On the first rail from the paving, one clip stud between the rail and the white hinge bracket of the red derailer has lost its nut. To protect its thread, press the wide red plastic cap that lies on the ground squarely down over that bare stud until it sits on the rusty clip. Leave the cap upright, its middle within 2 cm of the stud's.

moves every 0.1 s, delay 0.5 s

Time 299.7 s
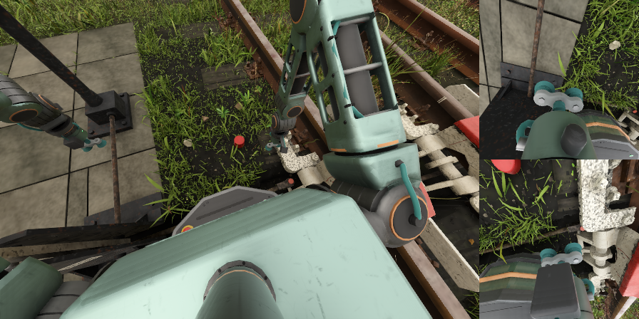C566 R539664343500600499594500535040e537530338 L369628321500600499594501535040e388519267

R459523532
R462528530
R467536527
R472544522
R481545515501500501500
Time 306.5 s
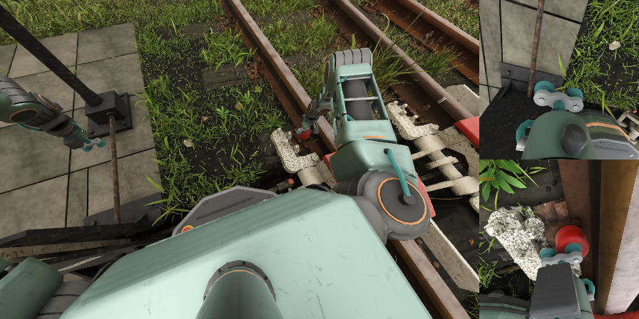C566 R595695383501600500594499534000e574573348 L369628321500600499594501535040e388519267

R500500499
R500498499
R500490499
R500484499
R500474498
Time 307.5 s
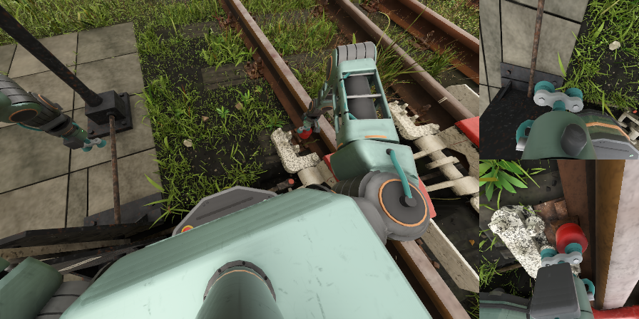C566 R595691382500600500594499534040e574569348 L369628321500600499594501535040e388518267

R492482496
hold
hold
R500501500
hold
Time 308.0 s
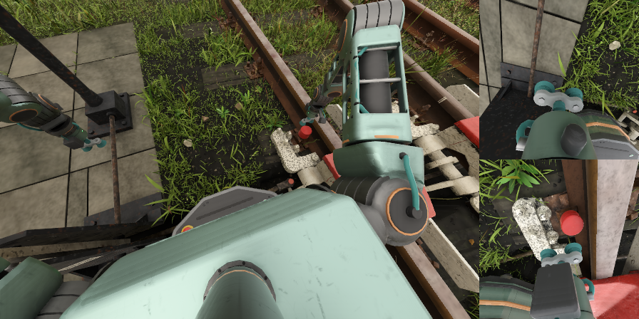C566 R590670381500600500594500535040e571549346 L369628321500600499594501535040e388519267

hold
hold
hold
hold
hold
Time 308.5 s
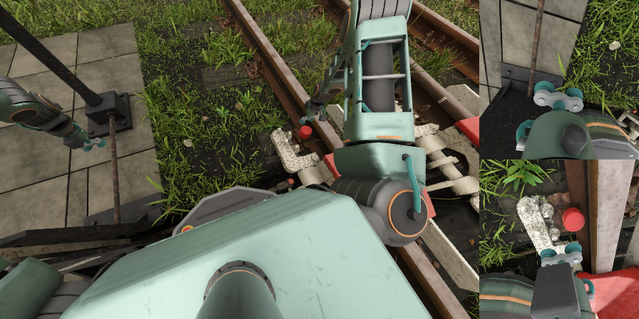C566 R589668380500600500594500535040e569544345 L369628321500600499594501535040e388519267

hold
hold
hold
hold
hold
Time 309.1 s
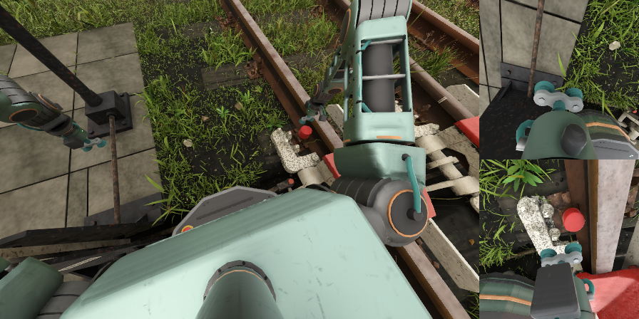C566 R589668380500600500594500535040e569544345 L369628321500600499594501535040e388519267

done
